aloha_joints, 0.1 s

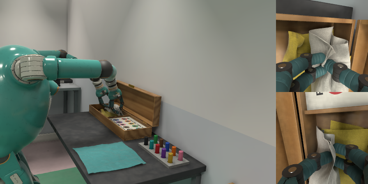R joints 103 22 -90 68 -105 67 74, 596 47 71, 36 1 -93, -93 1 -36, 0, tips 0 8 141, 12 24 146, -12 22 146. L joints 92 62 -91 101 -118 56 71, 581 209 57, 44 -1 -90, 90 0 44, 0, tips 0 12 142, 12 -3 142, -12 1 146. Torso joints 460. Base. Camera -88 -1377 508, 49 85 -19, 87 -48 6
[1.610, 1.084, -1.587, 1.761, -2.052, 0.984, 1.240, 0.00, 0.000, 0.012, 0.142, 0.012, -0.003, 0.142, -0.012, 0.001, 0.146, 1.805, 0.379, -1.570, 1.194, -1.826, 1.165, 1.299, 0.00, 0.000, 0.008, 0.141, 0.012, 0.024, 0.146, -0.012, 0.022, 0.146, 0.460, 0.000, 0.000, 0.000]

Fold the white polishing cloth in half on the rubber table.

[1.612, 1.070, -1.614, 1.738, -2.003, 0.973, 1.215, 0.00, 0.000, -0.005, 0.133, 0.012, 0.005, 0.138, -0.012, 0.019, 0.135, 1.790, 0.372, -1.567, 1.182, -1.806, 1.169, 1.283, 0.00, 0.000, 0.020, 0.132, 0.012, 0.009, 0.141, -0.012, 0.005, 0.140, 0.461, 0.000, 0.000, 0.000]
